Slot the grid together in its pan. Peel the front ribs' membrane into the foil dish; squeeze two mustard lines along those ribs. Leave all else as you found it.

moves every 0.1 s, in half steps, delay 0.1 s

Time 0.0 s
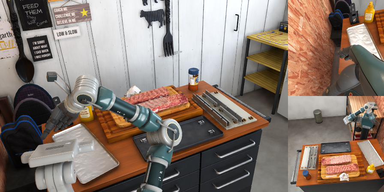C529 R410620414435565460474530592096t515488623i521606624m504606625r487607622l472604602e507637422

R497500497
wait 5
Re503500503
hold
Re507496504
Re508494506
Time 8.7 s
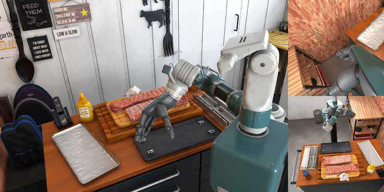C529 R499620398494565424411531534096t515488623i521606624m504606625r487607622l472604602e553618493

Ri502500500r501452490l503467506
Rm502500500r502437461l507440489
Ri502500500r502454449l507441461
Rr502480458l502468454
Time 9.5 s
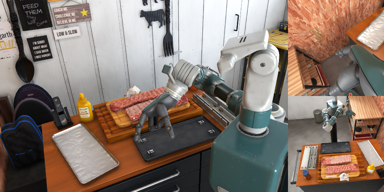C529 R499620398494565424411531534096t515488623i524604625m506606625r490540570l479539562e554619493

R485516542501522496500t500511501i500486501m500488500
R481520560501530496500t500512501i500488500m500488500l500500499
R479522568501536496500t500513500i500489500m500488500
R480524572503538494500t500512500i500489500m500488500
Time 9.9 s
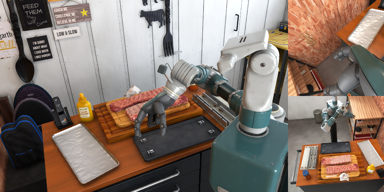C529 R494624410480566427421533551073t515501625i524588626m506592625r490540566l479539560e561620496

R482524573502536493500t500512500i500489500m500488500
R483524575501536496500t500513500i500489500m500488500
R486524575501536496500t500511500i500488500m500488500
R492524575503536494500t500510500i500488500m500488500
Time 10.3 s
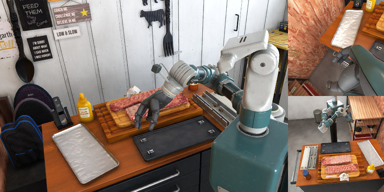C529 R491629425466567434436535569048t515515625i524576626m506579625r490540566l479539560e568621499

R493524576503536494500t500509500i500487500m500488500
R497524578501536496500t500510500i500494500m500488500
R501524582501538496500t500510500i500494500m500495500
R507524582503538497500t500504500m500495500
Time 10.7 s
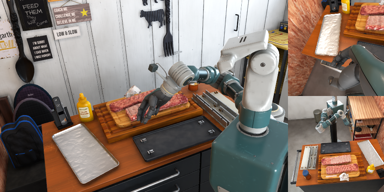C529 R489635446451569448462537585021t515527625i524563626m506563626r490540566l479539560e578624501

R511524581503536497500t500504500
R517524581503536497500t500502499i500498499m500498499
R521524582503536497500t501510497i499495498m500495498r500500498l500501498
R525524581503536497500t500501500i500499500m500499500r500501500l501500500
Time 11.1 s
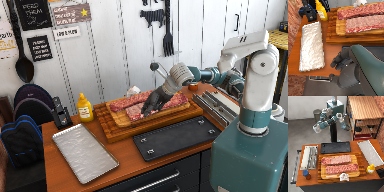C529 R492640463441571462483536592014t515531624i524560625m506561625r490540566l479539560e585625502

R530524580503536497500t500506498i499498499m500497499r500500499l500500499
R534524578504538499500t500509497i499496498m500496498r500500497l500500498
R540524578504538499500t499498501i500502501m500501501r500500501l500500501
R545526576504536499500
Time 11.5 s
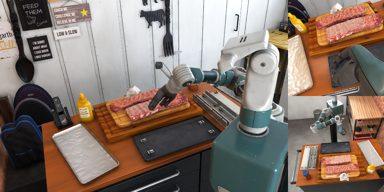C529 R498646482434573481510534594001t516540622i523556623m506557623r490540564l478539558e595627502

R550526574504536499500i501505502r500500502l500500502
R555524572507536499500t500497501
R560524570507536499500
R564526566506536500500
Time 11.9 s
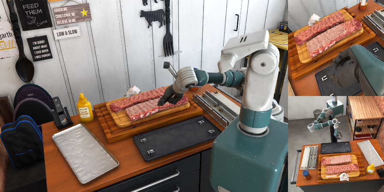C529 R510651499432573501535530589012t515533624i524561626m506560626r490540566l478539560e607629501

R567526566506536500500
R570526563507536499500e551496484
R571526562507536499500e550494482
R573526561507536499500
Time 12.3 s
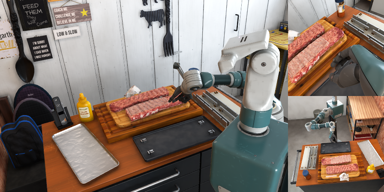C529 R525657515436573523557527577013t515533624i524561626m506560626r490540566l478539560e618630498

R575526558507536499500
R577526556507536499500
R575524555507534499500
R563520545507528499500
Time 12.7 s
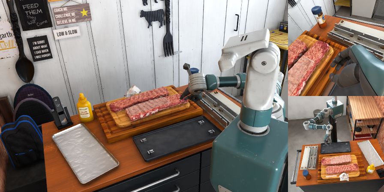C529 R542663529445572542576523561013t515533624i524561626m506560626r490540566l478539560e628629494

R546514533506522500500
R524508516503512500500
R508502503
hold
